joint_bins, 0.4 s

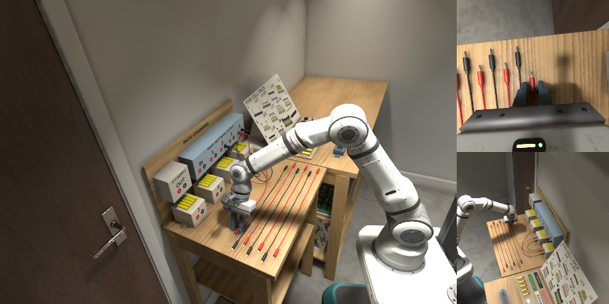R joints 8 27 100 25 50 -91, 617 -6 15, 13 31 -94, 92 -39 0, 21. Torso joints 361. Base. Camera 454 681 821, 18 -81 -55, -98 -14 -12

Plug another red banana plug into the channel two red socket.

128 128 128 128 128 128 4 128 128 128 128
